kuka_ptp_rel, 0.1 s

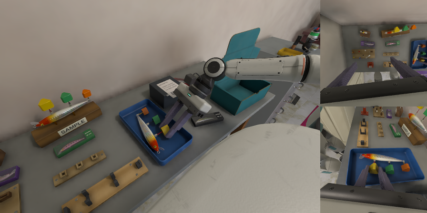R joints 90 96 -106 116 122 -56 -70, 362 -307 867, 18 62 -76, 96 -28 0, 35. L joints 126 17 -101 59 -60 108 -137, 515 129 1164, 0 0 -100, 0 -100 0, 128. Torso joints 322. Base. Camera 130 -57 1297, 53 -51 -68, -69 -72 0

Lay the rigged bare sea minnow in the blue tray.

R: PTP_REL {A1 -0.06, A2 0.03, A3 -0.07, A4 -0.02, A5 0.03, A6 0.07, A7 -0.14}
R: GRIP(0.2)
